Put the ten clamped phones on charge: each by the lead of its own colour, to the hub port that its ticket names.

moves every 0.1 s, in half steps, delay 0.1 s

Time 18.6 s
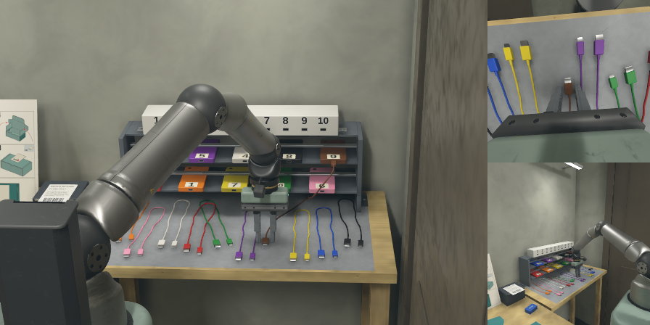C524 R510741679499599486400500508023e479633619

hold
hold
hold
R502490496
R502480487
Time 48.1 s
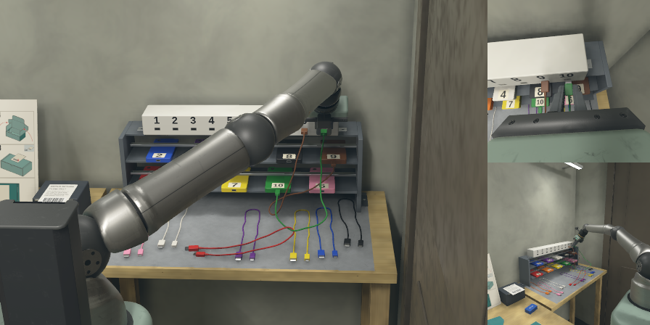C524 R549685717506579561600500491015e502643602

R501502526
R503502530
R502502533
R502504533507502499500
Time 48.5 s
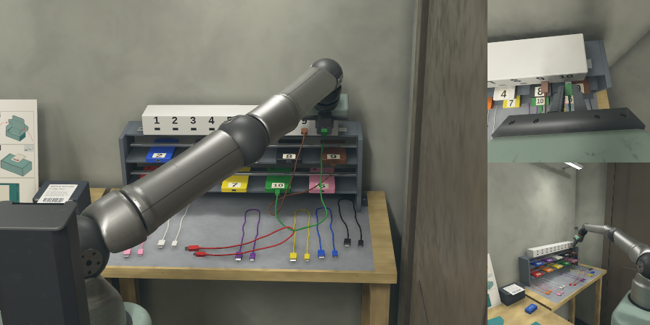C524 R549685717505581559600501491015e498645607

hold
R502506523
R501506516
R499506514
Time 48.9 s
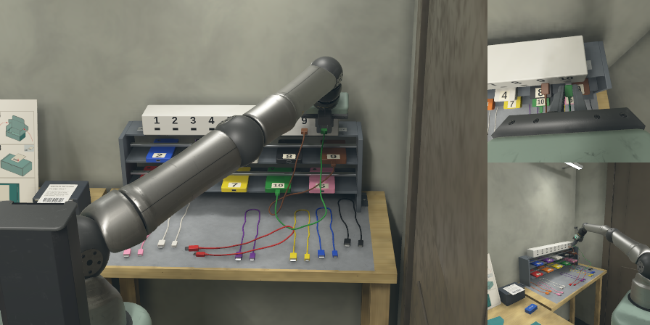C524 R549685717505581559600501490015e498645608

hold
hold
R500506521
R500506527
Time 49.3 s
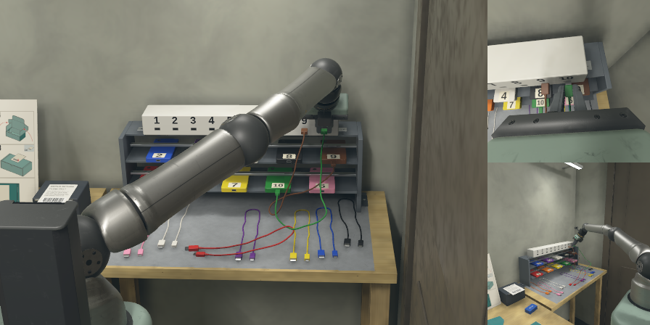C524 R549685717506580560600500490015e499644605

R501506534
R501506537
R501508537
R501510528
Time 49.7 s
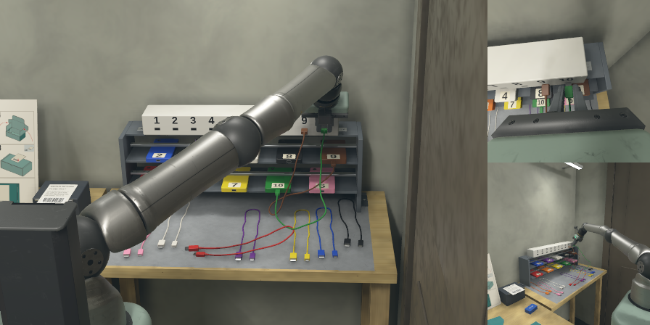C524 R549684718505581558600501490016e495647611

R501512516
R500512506
R498512504
R496506504
